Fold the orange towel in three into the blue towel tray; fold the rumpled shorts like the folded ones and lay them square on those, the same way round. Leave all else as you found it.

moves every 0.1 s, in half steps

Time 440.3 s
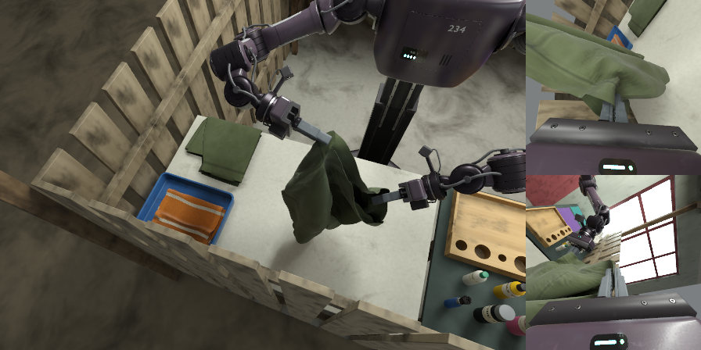C563 R524647339583519448498407464004e479669441 L556702326416555500552580531002e685678346

R493502501511510494500 L511474491475498504500
R491502502511510494500 L511474491474498503500
R491502502512510493500 L511474491474498503500
R490502500512512493500 L510474490474500503500
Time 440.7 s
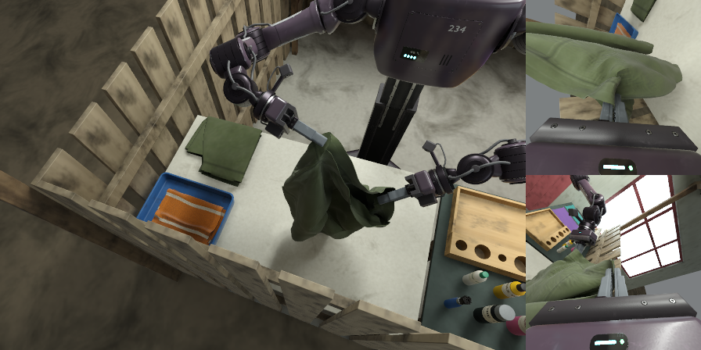C563 R521647338580520443491411456004e479671443 L558696323415552489550585516002e689677347

R490502500511512491500 L510476490474498500500
R490502500511510491500 L510474490474498500500
R490502500511510491500 L511474491474498500500
R490500500511512491500 L511474491473498498500
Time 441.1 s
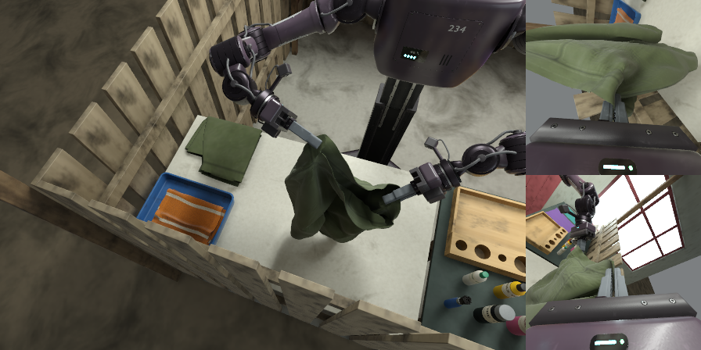C563 R519648338576520438481416449004e480672445 L560691321416549478550587499002e691675348

R491502502513512490500 L510474490473498498500
R491502502513510490500 L510474490475496497500
R490504500511510491500 L510474490473496495500
R487502500511512491500 L510474490473496495500
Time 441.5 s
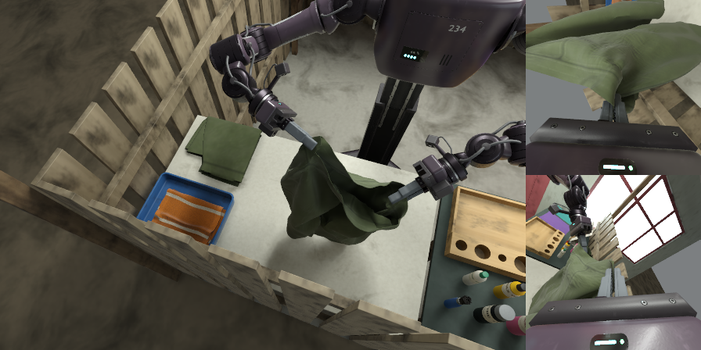C563 R516649337572521434471423444004e480673447 L562685318418545466553583484002e693673348

R488502501513512490500 L508474491475496494500
R488504501513512490500 L510474490474496493500
R490504500511512491500 L508476491474496493500
R489504499511512491500 L507474489475496491500
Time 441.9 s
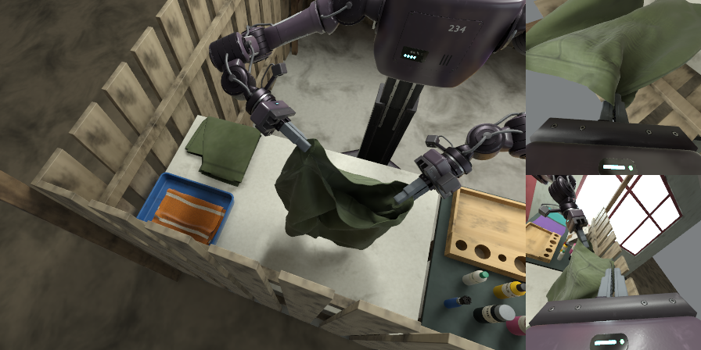C563 R513650337567522429460431440004e481675448 L564679315421542455558576470002e693671347

R487502500510512490500 L509472488475496491500
R487504500511512489500 L509474488474496490500
R487504500511514489500 L507474489474494490500
R487504500511514489500 L508474491476494489500
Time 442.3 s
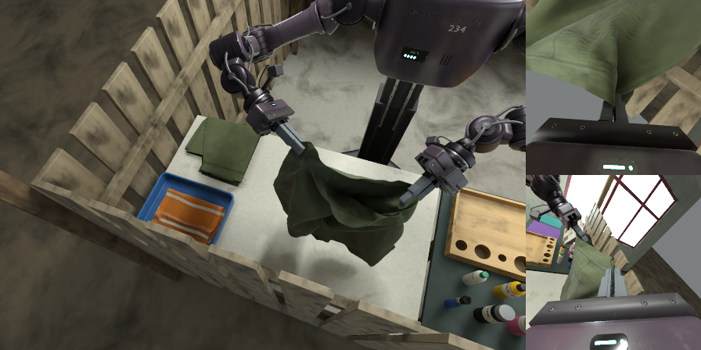C563 R510651336562523425448440439004e482676449 L565674312426538445564564459002e691669345

R487504500510512487500 L508474491474494487500
R487504500509512488500 L507474489474494487500
R484504500510514490500 L507472487476494486500
R486506501511514489500 L509474488476494486500
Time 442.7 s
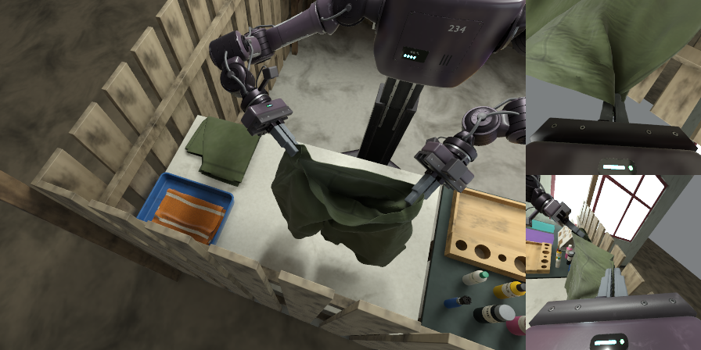C563 R506652335557523421437450440004e482678450 L566668309432535435572549451002e687666342

R486506501510514487500 L507474489478492485500e481480482
R484504500510514487500 L507474489476492483500e475480481
R484504500510514487500 L507472489476492483500
R483504498510514487500 L509474488478492482500
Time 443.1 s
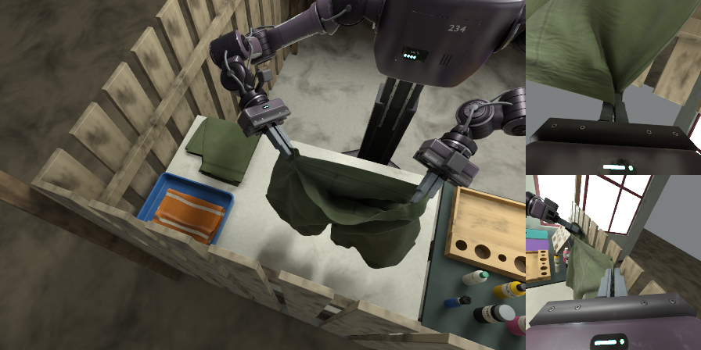C563 R503653335551525418427462443004e483679451 L567662307440530426580531448002e682663338

R482504499509514488500 L509474488480492480500
R480504500507516487500 L510474487480492480500
R480504500507516487500 L510476487480492480500
R486502501505510493500 L509484493487494487500
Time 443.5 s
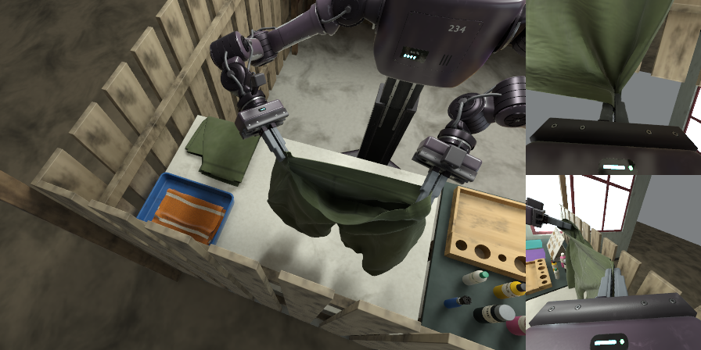C563 R500655334545525414418474449004e484681451 L567657304448526419586511449002e674661335

hold
hold
hold
hold
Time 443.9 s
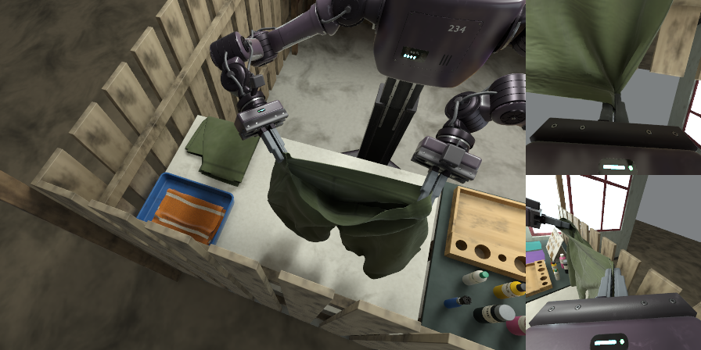C563 R500655334545525414417475449004e484681451 L567656303450526417586509450002e671661334

hold
hold
hold
hold
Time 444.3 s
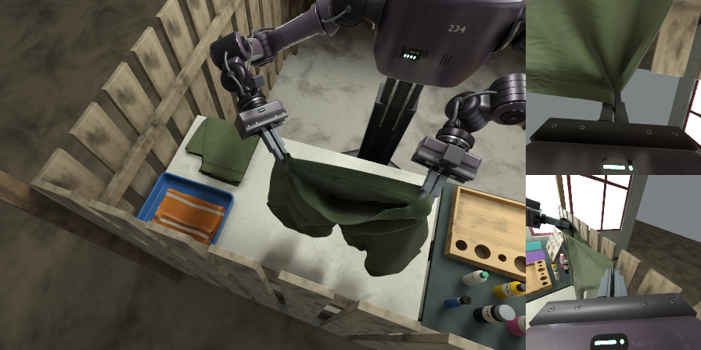C563 R499655334545525414417475449004e484681451 L567656303450526417586509450002e671661334

hold
hold
hold
hold
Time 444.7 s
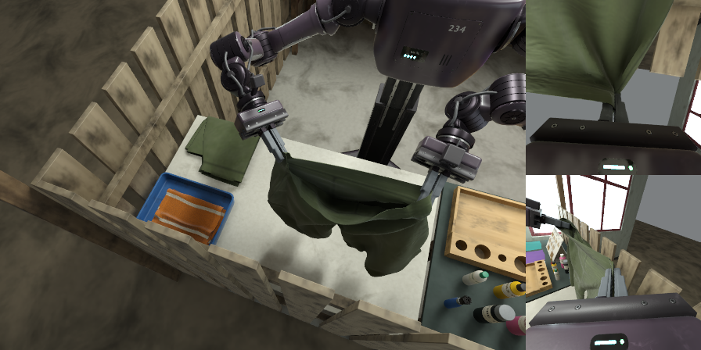C563 R500655334545525414417475449004e484681451 L567656303450526417586509450002e671661334

hold
hold
hold
hold
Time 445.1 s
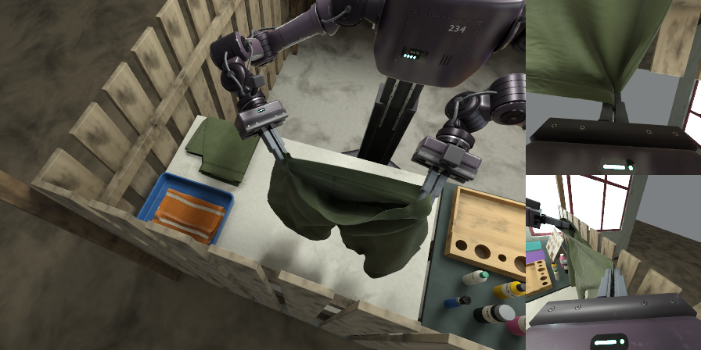C563 R500655334545525414417475449004e484681451 L567656303450526417586509450002e671661334

hold
hold
hold
hold
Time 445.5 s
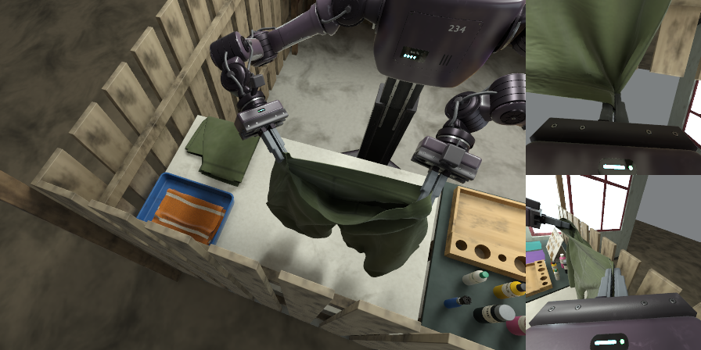C563 R500655334545525414417475449004e484681451 L567656303450526417586509450002e671661334

hold
hold
hold
hold
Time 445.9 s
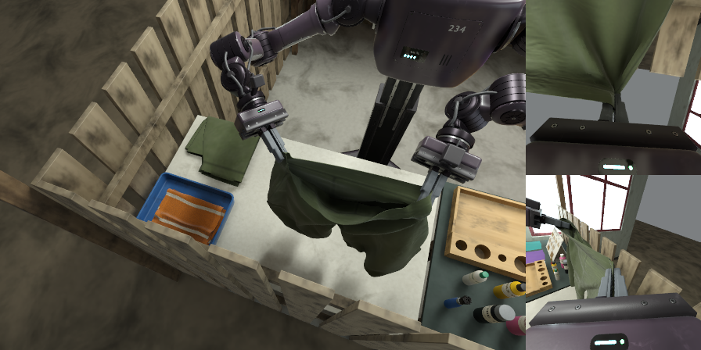C563 R500655334545525414417475449004e484681451 L567656303450526417586509450002e671661334

hold
hold
hold
hold
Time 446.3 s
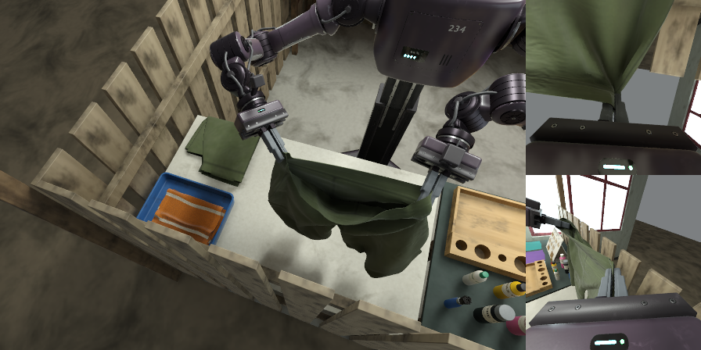C563 R500655334545525414417475449004e484681451 L567656303450526417586509450002e671661334

R498504504500504500500 L507496499495502494500
R502510503 L507494499490504490500
R507516502501502502500 L507492499489504489500
R510520503503502500500 L506490501489506486500
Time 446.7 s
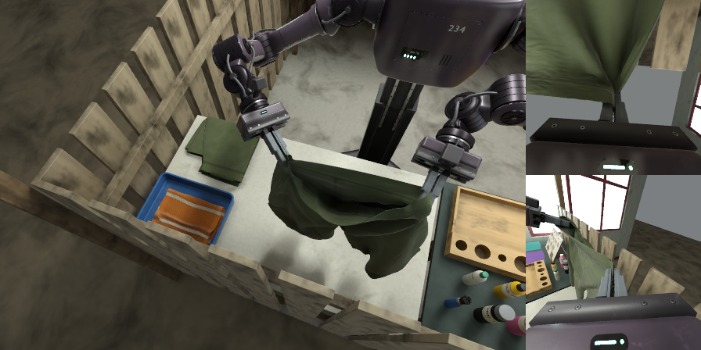C563 R501657333544526414417476450004e485683451 L567655303450524417586501448002e673659334

R511522501503502500500 L504490502486508483500
R514524499503502500500 L501490502484508482500
R517528499 L500488503484508482500
R520530500503502500500 L500488503484508482500
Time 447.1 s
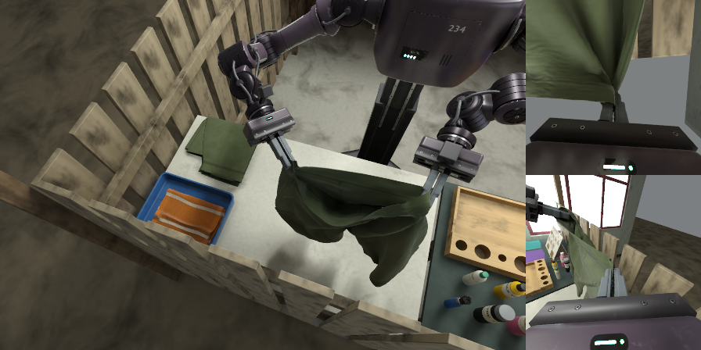C563 R504663333544527414416477450004e487685452 L566653303448521417582484445002e676654334

R523530500 L498488504481508482500
R523532500503500500500 L497486502481508482500
R524532499503500500500 L497486502481508479500
R523532497503500500500 L497486502481508479500
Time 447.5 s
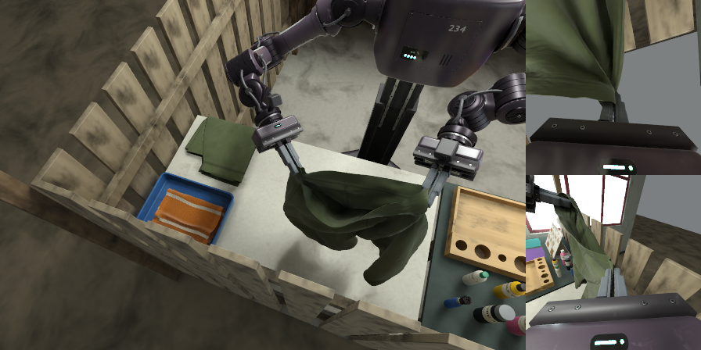C563 R508670332543529415416478450004e489688453 L565650303446518418575465444002e678648334

R523532497504500499500 L497486502480506480500
R524532499 L497486505480506480500
R523532500502502499500 L497486505480506480500
R522530498502502499500 L497486502480506480500
